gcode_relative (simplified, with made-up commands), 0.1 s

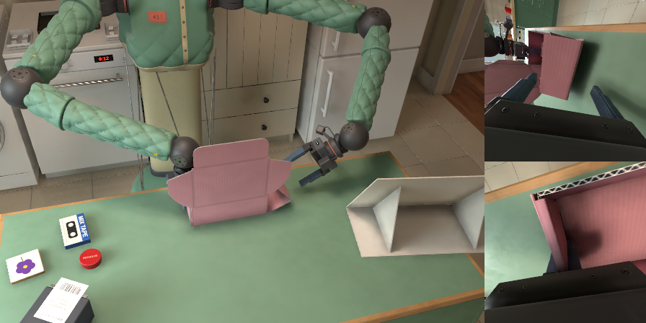R 814 -18 18, 0 0 -100, -5 100 0, 9. L 798 319 86, 3 -84 -54, 0 54 -84, 104. Base. Camera 1851 -88 1092, -74 17 -66, 20 98 3

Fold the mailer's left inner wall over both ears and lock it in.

T1 G91 G1 X0.0 Y0.0 Z0.0 A0.0 B0.0 C0.0 S6.9
T2 G91 G1 X0.0 Y-0.9 Z-1.9 A-0.2 B0.0 C0.1 S104.0
M100 (base) -0.1 0.0 0.1
